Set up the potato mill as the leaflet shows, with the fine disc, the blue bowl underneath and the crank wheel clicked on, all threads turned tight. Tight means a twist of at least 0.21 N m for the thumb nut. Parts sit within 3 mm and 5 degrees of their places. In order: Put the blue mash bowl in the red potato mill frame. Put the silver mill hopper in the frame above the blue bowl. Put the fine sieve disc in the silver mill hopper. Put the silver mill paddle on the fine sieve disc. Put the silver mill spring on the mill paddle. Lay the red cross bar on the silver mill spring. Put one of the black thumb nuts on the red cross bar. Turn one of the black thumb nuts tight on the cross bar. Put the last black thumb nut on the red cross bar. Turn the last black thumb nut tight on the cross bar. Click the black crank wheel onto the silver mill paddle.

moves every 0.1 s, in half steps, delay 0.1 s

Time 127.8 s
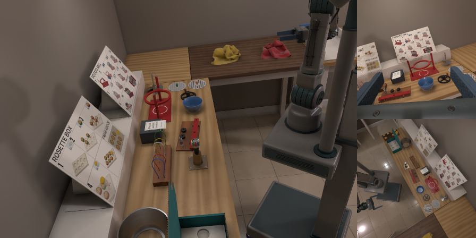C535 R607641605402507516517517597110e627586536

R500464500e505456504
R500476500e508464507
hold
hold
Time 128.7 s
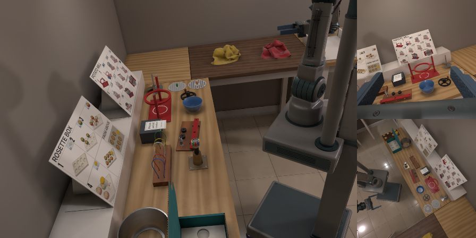C535 R607635605402507516517517597110e628577537

B504500483
B507500471
R501500502 B509500460
B511499450
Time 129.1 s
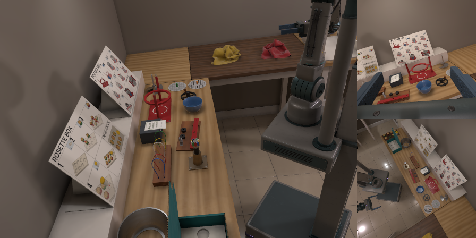C535 R609635607402507520521517596110e627577538

B513499441
B515499433
B517499428
B518499422
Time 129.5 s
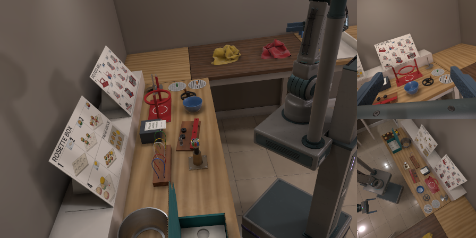C535 R620635613407507535536517592110e627577542

B519498418
B519498415
B519498415
R502500499 B519498417
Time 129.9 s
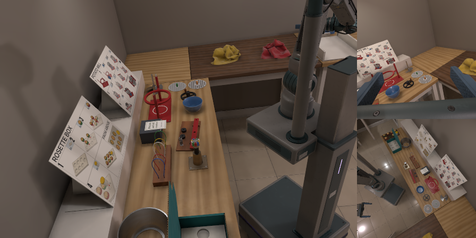C535 R637635618417507556556517581110e627577547

B519498418
B518498422
B517499427
B516499434
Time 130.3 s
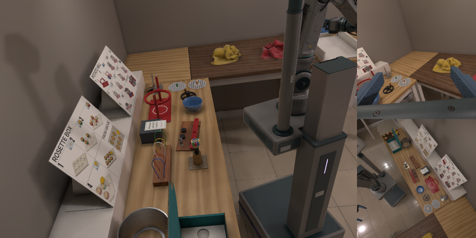C535 R655635619433507574574517566110e629577552

B514499441
B512499449
R498498501 B509499459
B507499469
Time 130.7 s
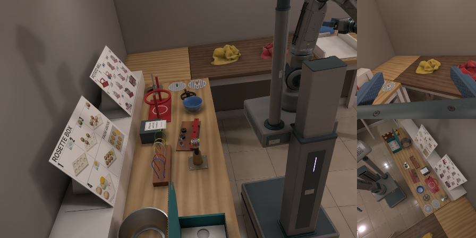C535 R668635617446507584584517552110e631577556

R498500501 B504499480
hold
R500500500 B501499502
B502499512
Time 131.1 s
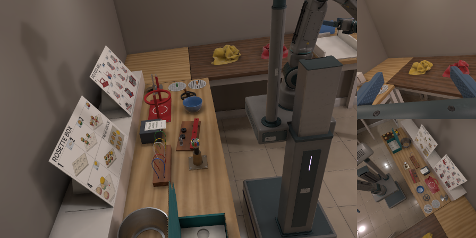C535 R672635616452507587587517546110e632577557

B504500522
R499500503 B506500533
R498500501 B508500542
B510500551
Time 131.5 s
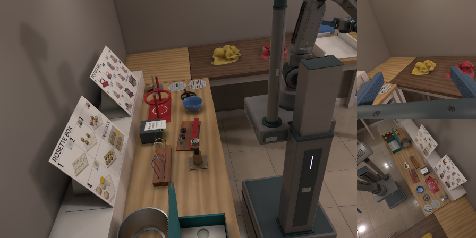C535 R668635620448507585585517551110e631577559

B511500559
B513500566
B514500572
R498500501 B515501579
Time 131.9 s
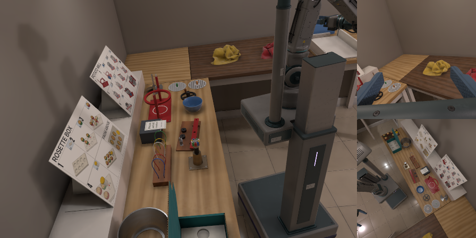C535 R655635631435507576576517563110e627577566

B516501585
B516501588
B517501589
B517501591
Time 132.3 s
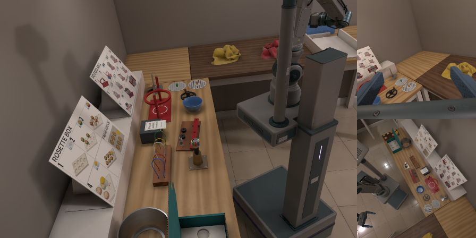C535 R634635644420507560560517578110e621577573

B518501592
B517501592
B517501589
B516501586
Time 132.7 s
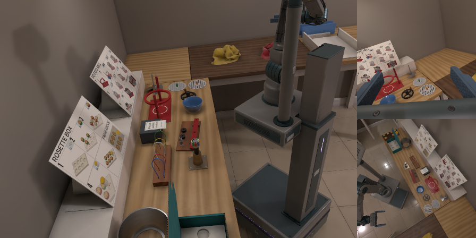C535 R608635652408507538539517591110e612577580

B516501581
B515501576
B513501569
B512501562
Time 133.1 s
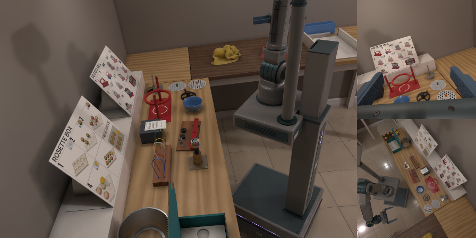C535 R583635653402507517518517597110e603577585

B510501553
B509501544
B507500534
R503500501 B505500524
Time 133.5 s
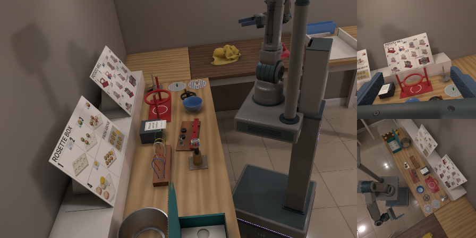C535 R565635651400507501503517599110e597577586

B503500514
hold
hold
hold
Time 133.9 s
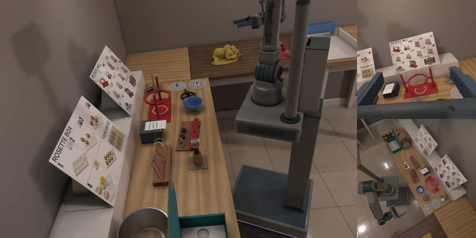C535 R560635649400507496498517599110e594577587

R491510501500500500493 B500500500
R479522500500500500477
R462544502500498500500
R444562500499498498484
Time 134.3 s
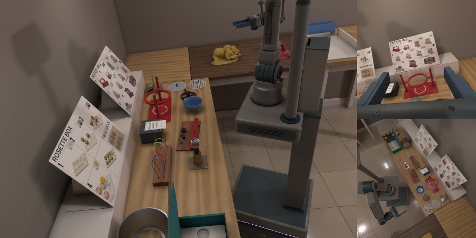C535 R558637650400507496498517599087e595578588

R428582500499496498500
R420592498500496496488
R416598495499496494500
R417598493499496491489
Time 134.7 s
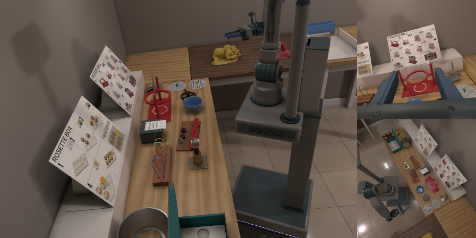C535 R545652649401508494495517598059e598580598

R418600490500494488500
R417600488499494487491e503538584
R419600487501496486500
R419600485503496485493
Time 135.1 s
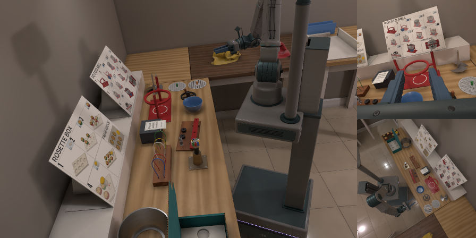C535 R528673648402514489492518598039e599587615

R420602482502496483500
R420602482501496481500
R423602480502496480500
R423602475504496479500
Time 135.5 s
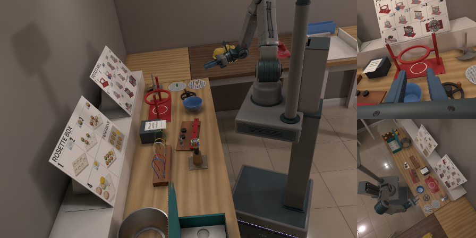C535 R511693644404525486491518598032e594597633

R424602473504496479500
R427600473502496480497
R436590473502496480497e435560543
R446576476503498485500e439550531
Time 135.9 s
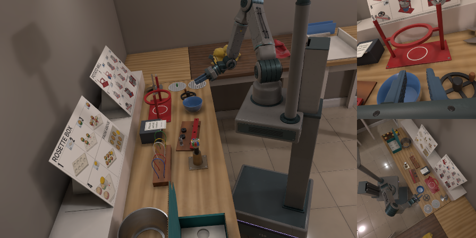C535 R495714639409538483490518598029e580610646

R462552483503500489500e452534517
R477532488500500493500
R490514494
hold
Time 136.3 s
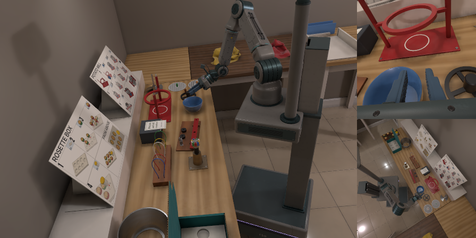C535 R487726635413546483490518598029e570618651

R500500500
hold
hold
R501504502
R499508503
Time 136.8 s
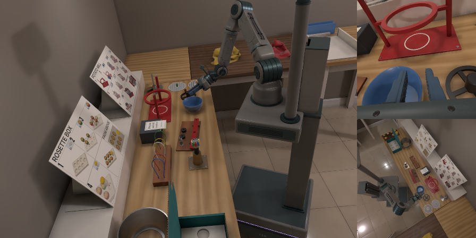C535 R486727635413546483490518598029e570618651

R498516501
R498524501502500499500
R497530499
R495530499
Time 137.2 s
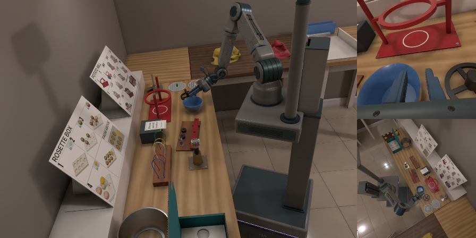C535 R486731635413547483490517598029e568621652

R494526497
R495522496
R498516497
R499512498
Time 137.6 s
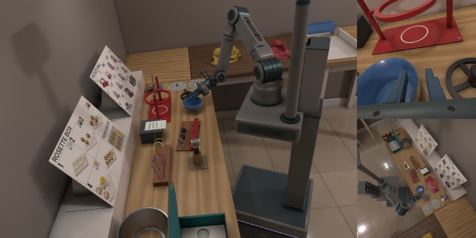C535 R485736634413547483490517598029e566626655

hold
hold
hold
R500498500500500500471
hold
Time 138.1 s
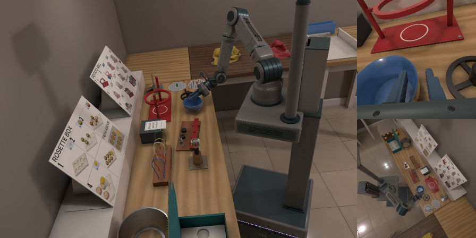C535 R485737634413547483490517598029e565628655

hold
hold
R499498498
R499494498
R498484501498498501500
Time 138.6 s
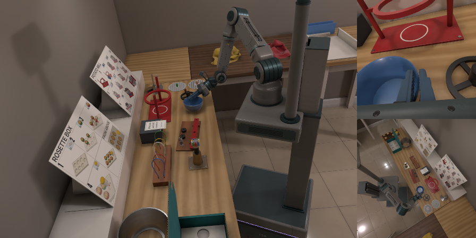C535 R485737634413547483490517598008e565627655

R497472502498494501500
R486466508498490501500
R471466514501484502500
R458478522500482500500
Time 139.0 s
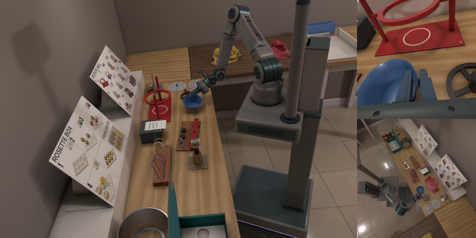C535 R484732635414546480486517598011e566624653

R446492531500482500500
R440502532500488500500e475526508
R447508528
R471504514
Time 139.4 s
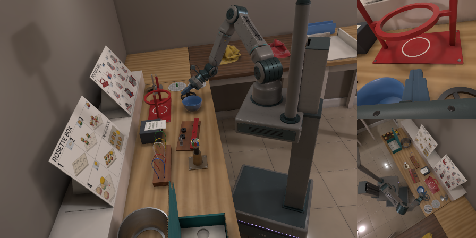C535 R473729640417546470475517595000e563625653

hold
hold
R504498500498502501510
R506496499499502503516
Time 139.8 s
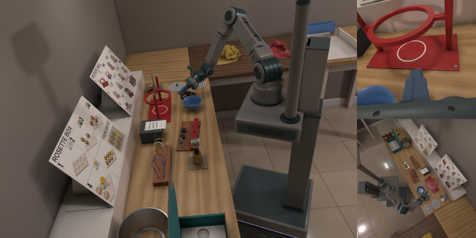C535 R470730642417546470475517595000e561627654

R518490494498504508500
R530486492497504511511
R545486490497504506500
R551486489499506503503
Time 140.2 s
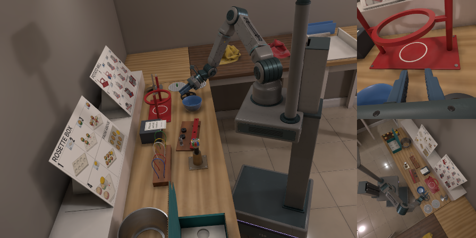C535 R473728641414542471476518596027e565627655

R550490487501508497500
R545496490502508492500
R533500493501506490500
R520502495500504493500
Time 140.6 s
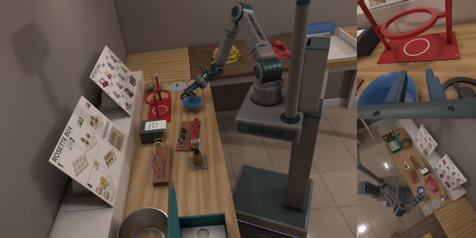C535 R483726639413543476482517597030e571622653

R510502497
R502500499502500499500
hold
hold
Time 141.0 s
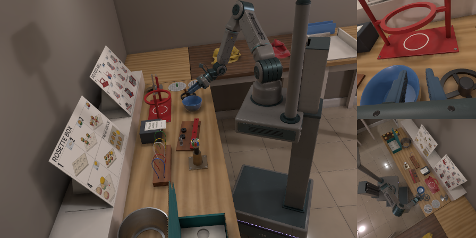C535 R486727638414546478484517597030e572619652

R499504498
R499508498
R496516498
R493524495
